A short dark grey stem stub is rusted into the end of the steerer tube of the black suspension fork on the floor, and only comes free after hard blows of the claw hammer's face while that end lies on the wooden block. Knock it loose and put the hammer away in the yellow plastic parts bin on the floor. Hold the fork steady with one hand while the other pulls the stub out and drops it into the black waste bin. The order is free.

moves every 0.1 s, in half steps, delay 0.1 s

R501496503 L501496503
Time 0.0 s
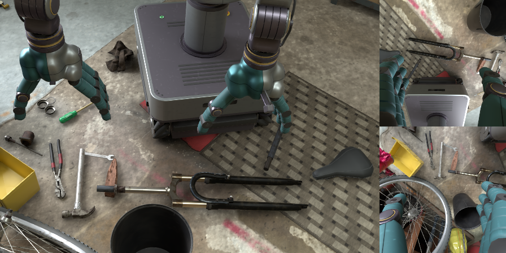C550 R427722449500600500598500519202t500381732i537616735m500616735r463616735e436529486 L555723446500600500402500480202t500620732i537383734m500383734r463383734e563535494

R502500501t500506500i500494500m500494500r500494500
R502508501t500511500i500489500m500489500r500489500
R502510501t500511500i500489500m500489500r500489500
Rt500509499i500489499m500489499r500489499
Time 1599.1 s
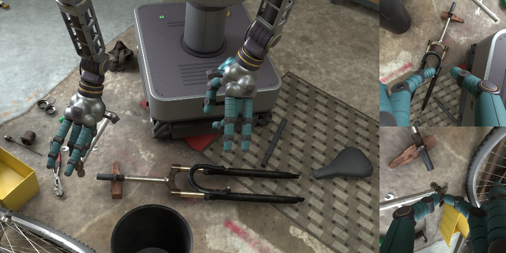C550 R421810474480587455471451418006t500480732i537637727m500514734r463625732e435624503 L540766489465593486463500593041t500536732i537336706m500467735r463336707e576574491

hold
hold
R502482490504508500500 Lt500499500m500501500
R503470482508518501500
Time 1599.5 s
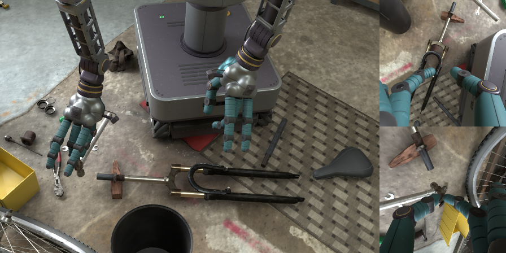C550 R421810474480587456471451418006t500480732i537637727m500514734r463625732e435623503 L540766489465593486463500593041t500536732i537336706m500467735r463336707e576574491

R504460474510522502500
R505460476512524503500
R505464476510524502500
R507466477508524501500
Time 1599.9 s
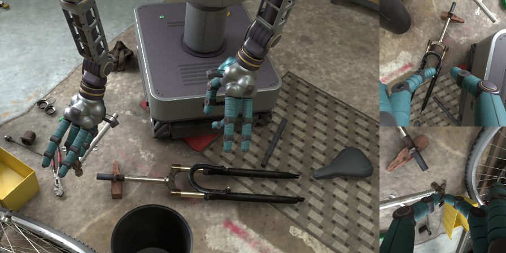C550 R421805471474589463460455420006t500479732i537637727m500513734r463625732e440616495 L540766489465593486463500593040t500535732i537336706m500467735r463336707e576574491

R509468482508522501500
R511468485506522502500 L500498500
R512472486506524502500 L493506501
R512476487504524502500 L482514501
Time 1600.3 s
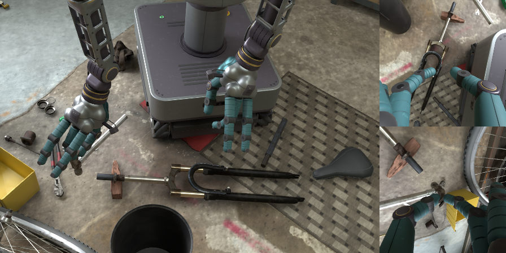C550 R422800467468590471447458426006t500479732i537637727m500513734r463625732e447610489 L540766489465593486463500593040t500535732i537336706m500467735r463336707e576574491

R513478488504524502500e541488478 L474522505
R514476493504524502500 L471524501
R514476493504524502500 L471526503499500497500
R515476491504524502500 L469526502
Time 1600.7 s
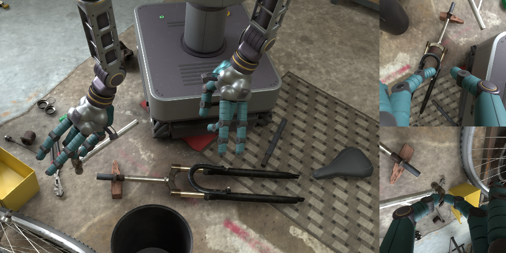C550 R425796465463591479435459436006t500479732i537637727m500513734r463625732e454606485 L536771489465593487463499593040t500535732i537336706m500467735r463336707e572579492

R515478491502524501500 L466524503
R516478492501522503500 L468526504e477530510
R521480496501522503500 L469524502501500498500
R528480496504520502500 L471526503
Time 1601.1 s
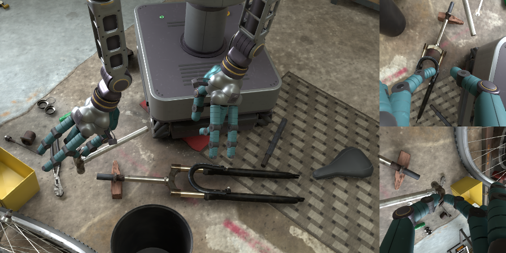C550 R428793464460590485425458448006t500479732i537637727m500513734r463625732e461603481 L529777489466593487463500593040t500535732i537336706m500467735r463336707e566584494

R535482499502518501500 L471524503
R539482499501518503500 L470526505
R546484504501518503500e524502495 L470526500
R547484502501516503500e521500496 L471526503
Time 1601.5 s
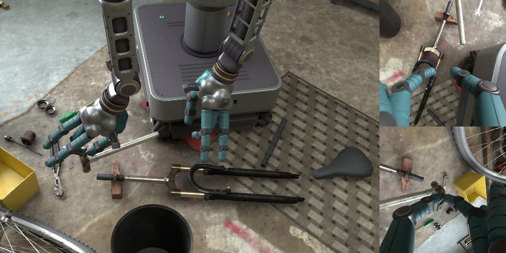C550 R434791463457590492419458459006t500479732i537637727m500513734r463625732e468601479 L523783490467594488463499593040t500535732i537336706m500467735r463336707e562590496

R550486505502512501500e521502496 L471522503499500497500
R550488505501510498500e526502495 L474520505
R549490507501508498500e523504496 L478516502
R547492506e520506498 L484514502
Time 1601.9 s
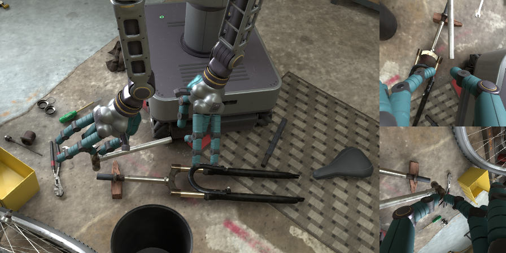C550 R444790464455589496416457468006t500479732i537637727m500513734r463625732e474601478 L517788490468594488464499593040t500535732i537336706m500467735r463336707e557596499

R541492506e516506498 L488508502
R528492505e509504499 L491506501
R516492502501502498500
hold
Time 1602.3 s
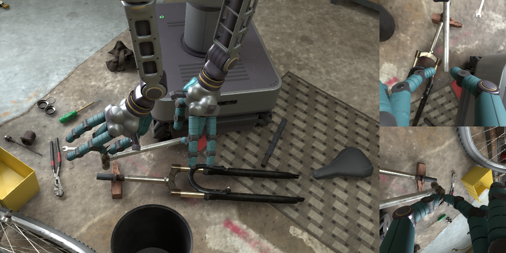C550 R452789465455589497415456469006t500479732i537637727m500513734r463625732e478601477 L514791490468594488463499593040t500535732i537336706m500467735r463336707e554598500

L501496503
hold
hold
R501490503 L496504500t500499500m500502500
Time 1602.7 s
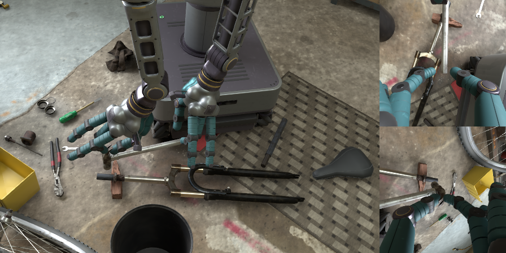C550 R452790465455589497415457470006t500479732i537637727m500513734r463625732e478601478 L514792491468594488463500593040t500535732i537336706m500467735r463336707e554599500

R499488502 L490510498t500495499i500504504m500508498r500504503
R500488500 L487520499t500498499i500500501m500502499r500501500
R500488500 L488524497t500494499i500504504m500508498r500504503
R502488501 L491528501t500499500i500499499m500498501r500497498
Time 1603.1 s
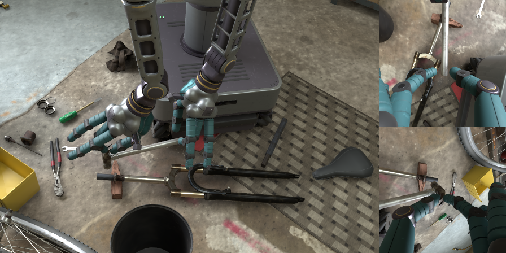C550 R452789465456590497415457470006t500479732i537637727m500513734r463625732e478601477 L512794490468594488464500593032t500533731i537337708m500472734r463339709e554601501

L492526499t500498500i500500499m500503500r500499500e503536514
L496524500t500501501i500497497m500497501r500497498e505532513
L499520502i500495496e506530511
L500514500i500494494e505522509
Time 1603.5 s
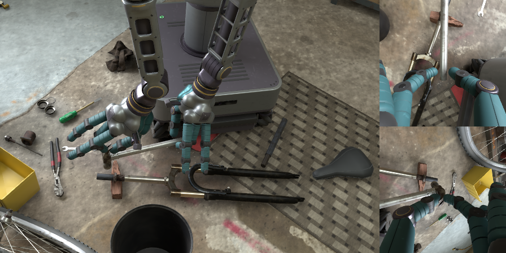C550 R452788465456590497415457470006t500479732i537637727m500513734r463625732e478600477 L510801490468594488464499593029t500531731i537341711m500473734r463336707e555608504

Rm500476489 L500508500i500496496e501518507
Le500510504
L502498501
hold
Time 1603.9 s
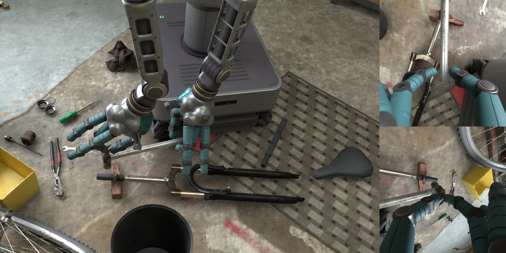C550 R452788465456590497415457470006t500479732i537637727m500513734r463625732e478600477 L510803490468594488464499593032t500532732i537336706m500472734r463336707e555611505

hold
hold
R502486501
R502482501
R500482500
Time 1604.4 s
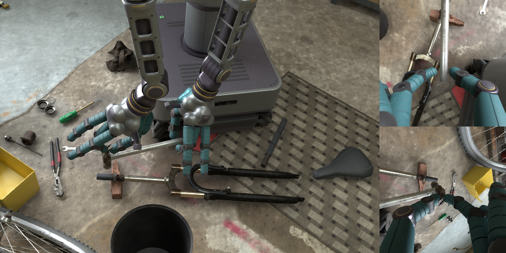C550 R452788465456590497415457470006t500479732i537637727m500513734r463625732e478600477 L511803490468594488463500593032t500532732i537336706m500471734r463336707e555611505

hold
hold
hold
hold
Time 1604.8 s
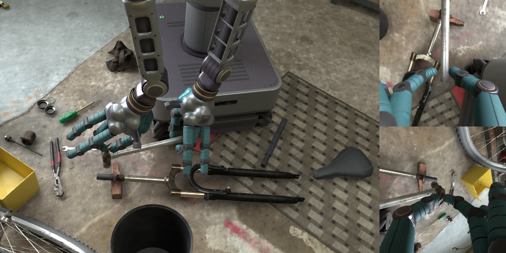C550 R452787465456590497415457470006t500479732i537637727m500513734r463625732e478598477 L511803490468594488463500593032t500532732i537336706m500471734r463336707e555611505

L498496504
L497496507t500497500m500502501
Lt500495500m500504501
Lt500495500
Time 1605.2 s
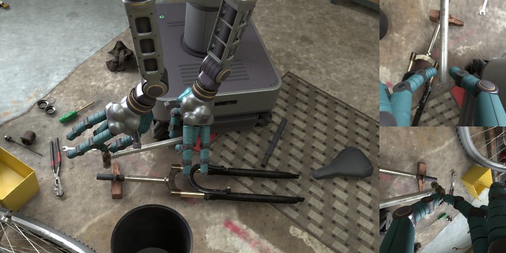C550 R452787465456590497415457470006t500479732i537637727m500513734r463625732e478598477 L510803491468594488463500593032t500531732i537336706m500471734r463336707e554611505

Lt500495500m500506500
Lt500495500m500506500
Lt500495500m500506500
Lt500499500m500502500
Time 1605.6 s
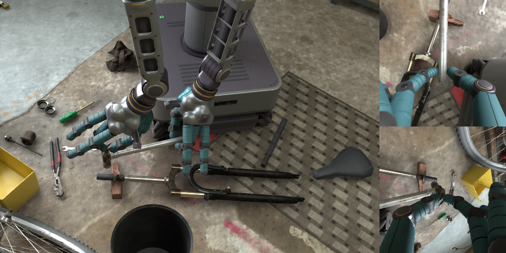C550 R452787465456590497415457470006t500479732i537637727m500513734r463625732e478598477 L510803491468594488463500593020t500526732i537336706m500477735r463336707e554611505

Lt500494497i500504503m500511495r500502502
Lt500487494i500510508m500522490r500507506
Lt500481492i500510508m500530486r500512510
Li500510508m500528488r500512509
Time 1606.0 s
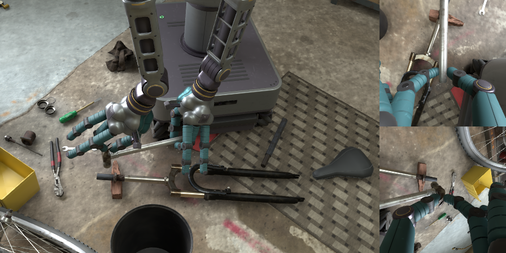C550 R452787465456590497415457470006t500479732i537637727m500513734r463625732e478598477 L510803491468594488463500593015t500523731i537342711m500480734r463340711e554611505

Li500510507m500528488r500510508
Li500510507r500510507
Li500511507r500511507
Li500511507
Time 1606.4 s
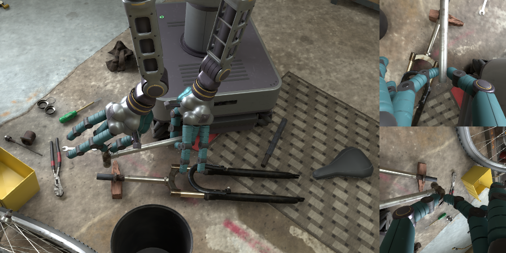C550 R452787465456590497415457470006t500479732i537637727m500513734r463625732e478598477 L510803491468594488463500593014t500523731i537354720m500481734r463354721e554611505

Li500511506r500509505
R502496501501500498500 Li500511506r500510505
R501502498500500494500 L502496501502500496500i500511506r500510505
R499512497505500489500 L503496499502500494500i500509505r500508504
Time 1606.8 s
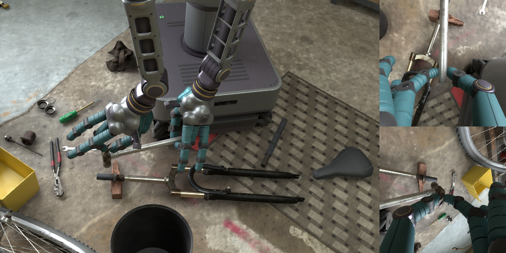C550 R452787465456590497415457470006t500479732i537637727m500513734r463625732e478599477 L510803491468594488463500593014t500523731i537367727m500481734r463366728e554611505

R495524496506500485500 L500496496502500490500i500507504r500508503
R497532492508500481500 L502496494505500487500
R494536493506500479500 L500494494505500487500
R497534492506500479500 L501494492503500486500
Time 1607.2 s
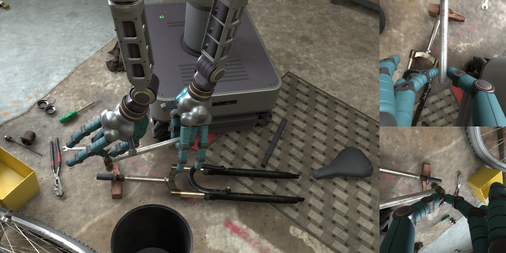C550 R452794464465594502411467468006t500479732i537637727m500514734r463625732e471602479 L511804490475596491463500593014t500523731i537375732m500481734r463376732e549609506

R497530497504500480500 L499494497503500488500
R499524497502500484500 L499494497502500490500
R500518500502500486500 L499494497503500493500
R500510500502500490500 L498496499502500494500
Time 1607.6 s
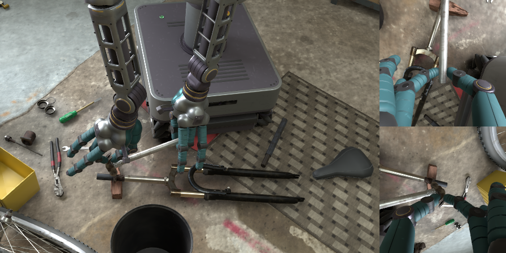C550 R452802463476597506408479467006t500480732i537637727m500514734r463625732e460609484 L512803489483598493463500593014t500523731i537375732m500481734r463376732e543608508

R500502500500500494500 Le506506500
R503496499
hold
hold
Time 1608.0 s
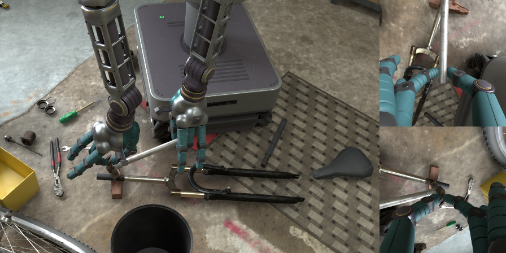C550 R451803463478597507407482467006t500480732i537637727m500514734r463625732e455612487 L511803489485599494463500593014t500523731i537375732m500481734r463376732e542608508

R501496503 L497496501500500500500
R501498503502500496500
L500496500
L500496500500500500500
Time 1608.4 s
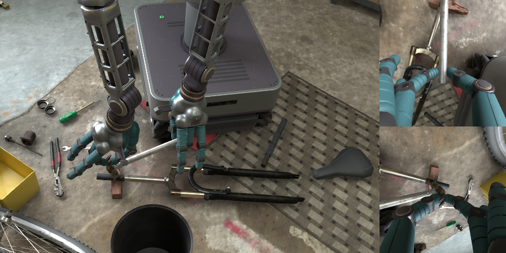C550 R451804463479598507407483467006t500480731i537637727m500514734r463625732e455612487 L511803489485599494463500593014t500523731i537375732m500481734r463376732e542608508

hold
L500496500
hold
hold
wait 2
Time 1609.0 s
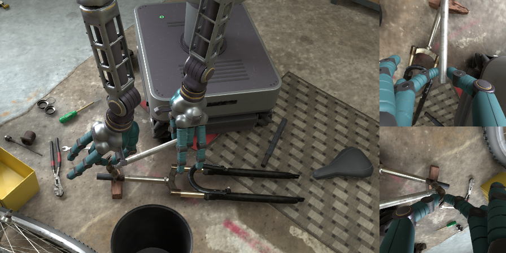C550 R451803463479598507407483467006t500480731i537637727m500514734r463625732e454612487 L511803489485599494463500593014t500523731i537375732m500481734r463376732e542608508

R502492501
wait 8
R501496503500500500500t500516493i500504498m500482492
Rt500505498i500501499m500494498
Rt500499500i500500499m500501500
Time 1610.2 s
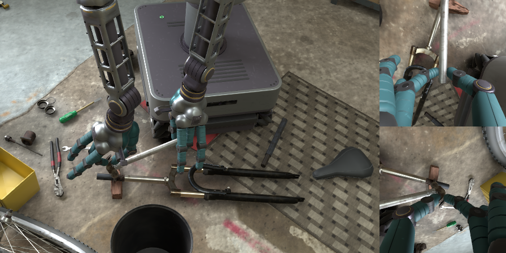C550 R451804463479598507407482467006t500480731i537638727m500514734r463625732e455612487 L511803489485599494463500593014t500523731i537375732m500481734r463376732e542607508

Rt500498500i500499501
Rt500498500i500495503m500501500
R499496502t500498500m500502500
Rt500495500i500508495m500506500r500511495
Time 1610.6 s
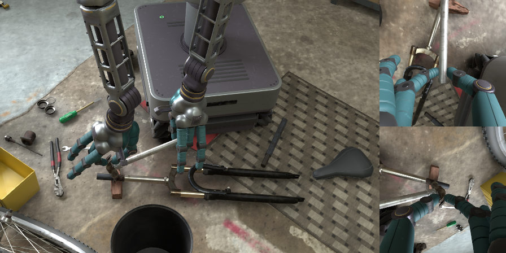C550 R451803463479598507407483467011t500477732i537636728m500516734r463625732e455612487 L511803489485599494463500593014t500523731i537375732m500481734r463376732e542608508

R500496500t500496500i500519487m500507500r500522488
Rt500498500i500522485r500522487
Ri500517487m500502500r500521486
Rt500501500i500511491r500517488
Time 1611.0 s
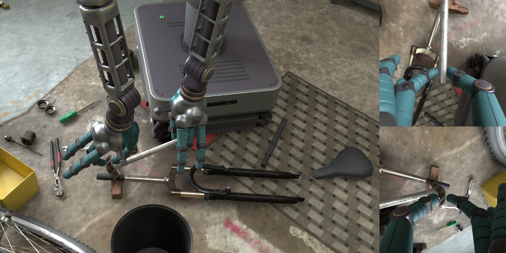C550 R451803463479598507407483467021t500474732i537653716m500523734r463645721e454612487 L511803489485599494463500593014t500523731i537375732m500481734r463376732e542608508

Ri500507494r500513491
Ri500506495r500510492
hold
hold
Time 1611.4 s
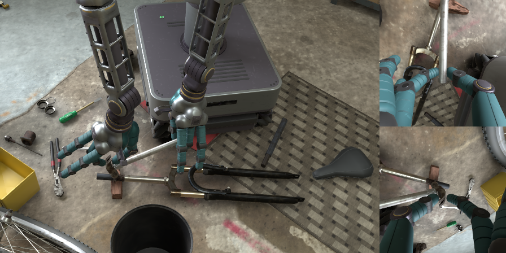C550 R451803463479598507407483467020t500474732i537662709m500523734r463662709e454612487 L511803489485599494463500593014t500523731i537375732m500481734r463376732e542608508

Rt500494500i500503497m500506500
Rt500491500m500509500r500501499
hold
Ri500504496
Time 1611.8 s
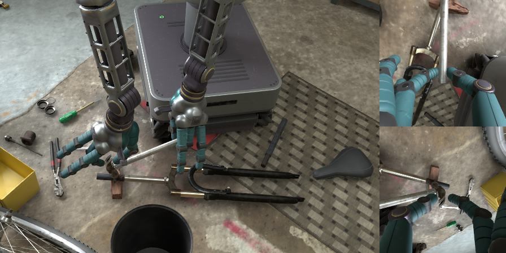C550 R451803463480598507407483467032t500469732i537661709m500529734r463664707e454612487 L511803489485599494463500593014t500523731i537375732m500481734r463376732e542608508

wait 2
R501496503
R503496503
R507490503t500498500m500502500
R510482502
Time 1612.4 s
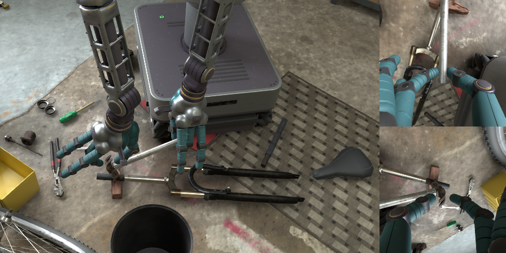C550 R451804463480598507407483467038t500466732i537661709m500532734r463664706e454612487 L511803489485599494463500593014t500523731i537375732m500481734r463376732e542608508

R510472502
R510466502
R510452497501508498500
R507436492499522497500
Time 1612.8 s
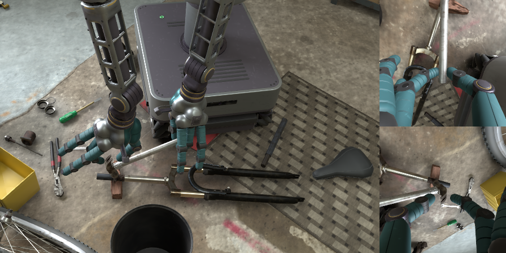C550 R453799463479598506407483467041t500464732i537661710m500534735r463664706e455607485 L511803489485599494463500593014t500523731i537375732m500481734r463376732e542608508

R502436494502532496500
R500458500502536494500
R494480504503538493500
R493490508503538493500
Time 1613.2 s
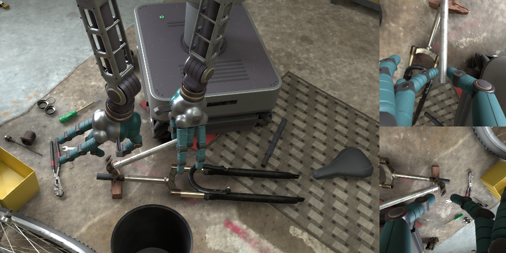C550 R454789462483598509402485485042t500464732i537661710m500534735r463664706e450597482 L511803489485599494463500593014t500523731i537375732m500481734r463376732e542608508

R491492505503536493500
R493492506500536494500
R491492505500536494500
R493492506500536494500
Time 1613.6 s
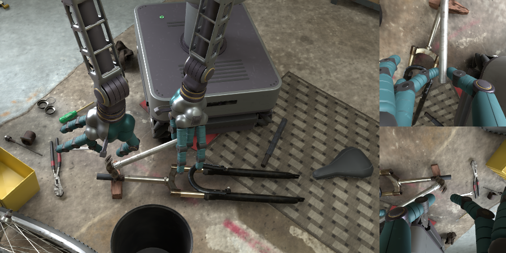C550 R453788463490599514401489511042t500464732i537661710m500534735r463664706e441598486 L511803489485599494463500593014t500523731i537375732m500481734r463376732e542608508

R492492503500536494500
R493492506500536494500
R493492506500536494500
R495492507500534494500e470508520
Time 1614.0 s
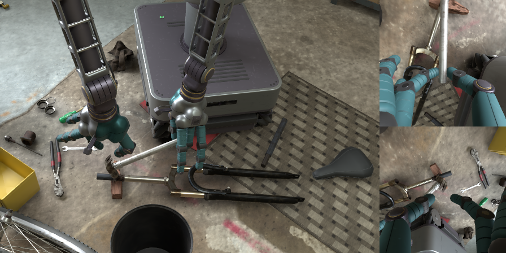C550 R452787464498599516407492536042t500464732i537661710m500534735r463664706e433599491 L511803489485599494463500593014t500523731i537375732m500481734r463376732e542608508

R503496508500534494500
R513502512500536496500
R522508515500536496500
R529510514500536496500
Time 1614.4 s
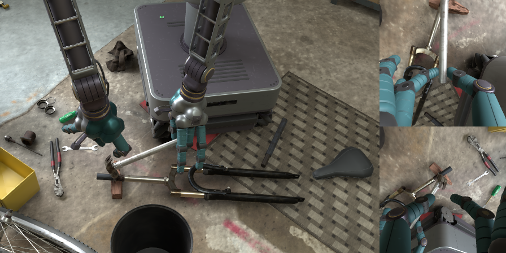C550 R452787465506598516419495559042t500464732i537661710m500534735r463664706e428599494 L511803489485599494463500593014t500523731i537375732m500481734r463376732e542608508

R530512517500534494500
R533512515500534494500
R531512515498534495500
R530510512500534496500
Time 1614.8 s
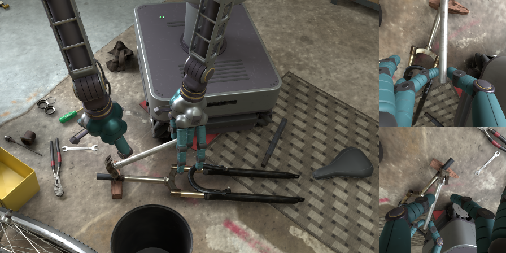C550 R458790468514598514437498577042t500464732i537661710m500534735r463664706e426603497 L511803489485599494463500593014t500523731i537375732m500481734r463376732e542608508

R526510515500530496500
R523508512500526496500
R521506513500522496500
R517504507499516497500
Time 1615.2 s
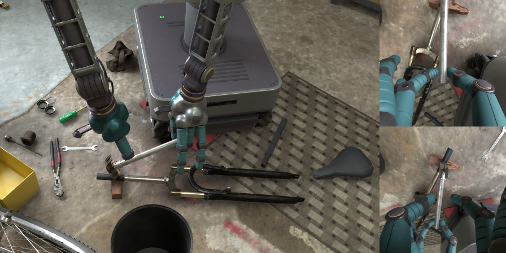C550 R464793471519597511456499590042t500464732i537661710m500534735r463664706e425605498 L511803489485599494463500593014t500523731i537375732m500481734r463376732e542608508

R510500506499510497500
R506498502
hold
hold
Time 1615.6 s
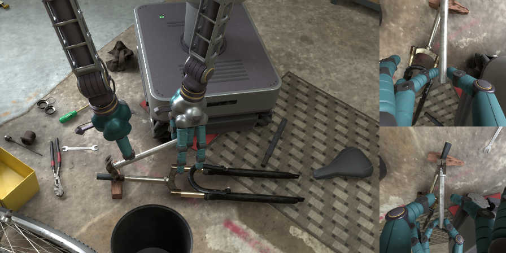C550 R466794472522597508464500593042t500464732i537661710m500534735r463664706e424606499 L511803489485599494463500593014t500523731i537375732m500481734r463376732e542608508

Rt500496501i500502497m500504501r500498502
Rt500481505i500491506m500523505r500487510
Rt500446508i500477516m500547507r500472520
Rt500430502i500467519m500561504r500465522
